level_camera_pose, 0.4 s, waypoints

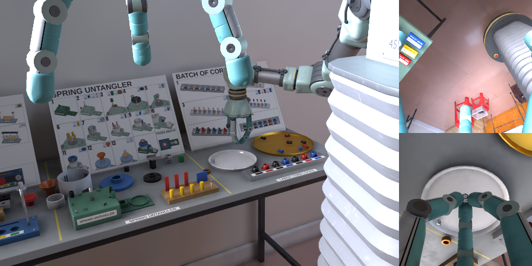R 108 488 1246, -1 100 0, 56 1 -83, 4, tips 0 -12 147, 9 7 148, -6 3 146. L -50 56 317, 0 100 0, -15 0 99, 142, tips 0 82 147, 71 -41 147, -71 -41 147. Base. Camera 553, -2 34 94, 100 5 0
R527622561499600500556501417004t500500500i500500500m500500500 L488514329500600500485500599142t500500500i500500500m500500500 B500500500

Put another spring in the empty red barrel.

R539620537500600500511500401000t500504498i496496498m501500499
